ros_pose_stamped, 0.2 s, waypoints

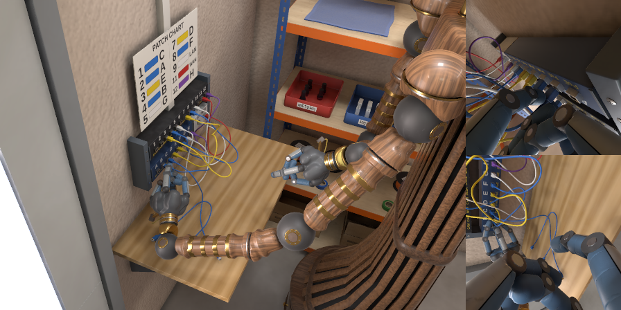R 421 157 243, 82 1 -58, -48 56 -68, 0, tips 0 18 151, 27 0 179, 0 -24 110, -27 0 179. L 788 255 210, 38 -88 28, 92 35 -15, 0, tips 0 -33 116, 10 1 179, 0 8 148, -12 0 179. Base. Camera 266 1226 1254, 22 -72 -66, -94 -34 5
right_pose: {position: {x: 0.4205, y: 0.1573, z: 0.2433}, orientation: {x: -0.420, y: 0.782, z: -0.214, w: 0.408}}
right_gripper: {position: 0.0000}
right_thumb: {thumb_x: 0.0000, thumb_y: 0.0182, thumb_z: 0.1515}
right_index: {index_x: 0.0270, index_y: -0.0002, index_z: 0.1792}
right_middle: {middle_x: 0.0001, middle_y: -0.0239, middle_z: 0.1101}
right_ring: {ring_x: -0.0273, ring_y: 0.0001, ring_z: 0.1791}
left_pose: {position: {x: 0.7884, y: 0.2546, z: 0.2100}, orientation: {x: 0.288, y: 0.527, z: -0.490, w: 0.632}}
left_gripper: {position: 0.0000}
left_thumb: {thumb_x: 0.0000, thumb_y: -0.0330, thumb_z: 0.1164}
left_index: {index_x: 0.0101, index_y: 0.0006, index_z: 0.1788}
left_middle: {middle_x: 0.0001, middle_y: 0.0079, middle_z: 0.1484}
left_ring: {ring_x: -0.0119, ring_y: 0.0001, ring_z: 0.1793}
base: {forward: 0.0000, left: 0.0000, turn_left: 0.000}

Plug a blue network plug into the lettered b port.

right_pose: {position: {x: 0.4207, y: 0.1574, z: 0.2433}, orientation: {x: -0.420, y: 0.782, z: -0.214, w: 0.408}}
right_thumb: {thumb_x: 0.0000, thumb_y: 0.0220, thumb_z: 0.1476}
right_index: {index_x: 0.0271, index_y: -0.0002, index_z: 0.1792}
right_middle: {middle_x: 0.0001, middle_y: -0.0256, middle_z: 0.1129}
right_ring: {ring_x: -0.0281, ring_y: 0.0001, ring_z: 0.1793}
left_pose: {position: {x: 0.7928, y: 0.2552, z: 0.2102}, orientation: {x: 0.269, y: 0.537, z: -0.468, w: 0.649}}
left_thumb: {thumb_x: 0.0000, thumb_y: -0.0339, thumb_z: 0.1215}
left_index: {index_x: -0.0025, index_y: 0.0079, index_z: 0.1715}
left_middle: {middle_x: -0.0002, middle_y: 0.0167, middle_z: 0.1398}
left_ring: {ring_x: 0.0040, ring_y: 0.0075, ring_z: 0.1693}
base: {forward: 0.0003, left: 0.0000, turn_left: 0.000}
